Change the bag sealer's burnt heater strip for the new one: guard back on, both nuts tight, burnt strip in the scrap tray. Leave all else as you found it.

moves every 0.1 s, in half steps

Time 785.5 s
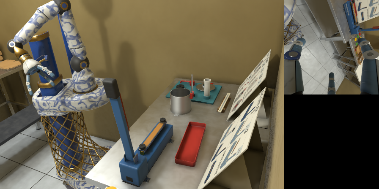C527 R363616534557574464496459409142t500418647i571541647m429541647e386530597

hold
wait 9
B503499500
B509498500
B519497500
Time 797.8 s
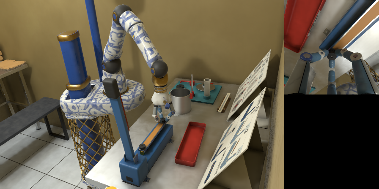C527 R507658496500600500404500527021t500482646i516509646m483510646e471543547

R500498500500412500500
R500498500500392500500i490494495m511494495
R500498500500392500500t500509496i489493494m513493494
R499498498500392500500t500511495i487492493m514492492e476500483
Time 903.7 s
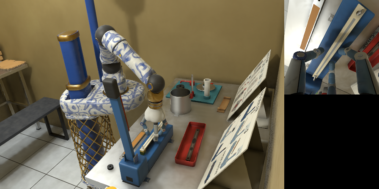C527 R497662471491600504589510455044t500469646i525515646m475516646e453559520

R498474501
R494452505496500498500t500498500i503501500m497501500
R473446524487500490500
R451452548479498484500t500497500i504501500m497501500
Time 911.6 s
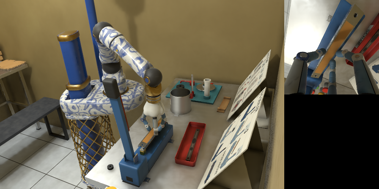C527 R497656471496600503588505453028t500474647i515513645m484513644e450556522

R498510501
R500510500
R500510500
R500510500
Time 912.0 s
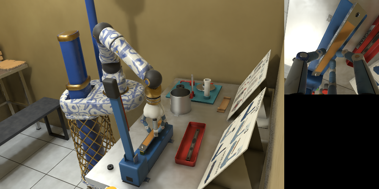C527 R497658471496600503588505453028t500475646i515513644m484514644e450557522

R500498500
hold
hold
hold
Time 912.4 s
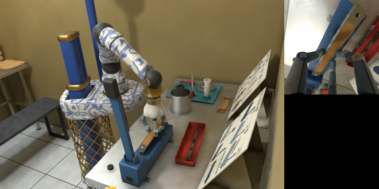C527 R497657471496600503588505453028t500475646i515513644m484514644e450557522

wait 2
R500500500
R501502502
R503504503
R502504506
R499500498
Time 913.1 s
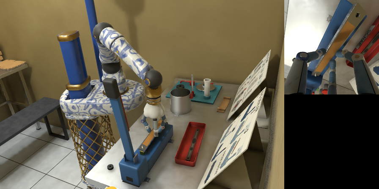C527 R497658472496600503588505453028t500475646i515513644m484514644e450556522

hold
hold
hold
hold
hold
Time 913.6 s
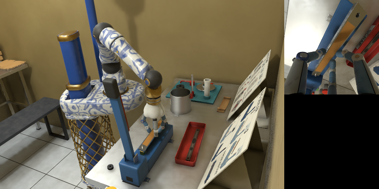C527 R497658471496600503588505453028t500475646i515513644m484514644e450557522

R500504500
R500508500
R500500500
hold
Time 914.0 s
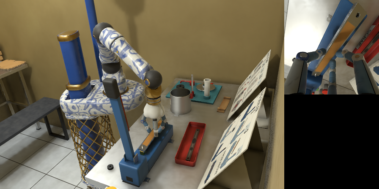C527 R497658471496600503588505453028t500475646i515513644m484514644e450557522

hold
hold
R500500500
hold
hold
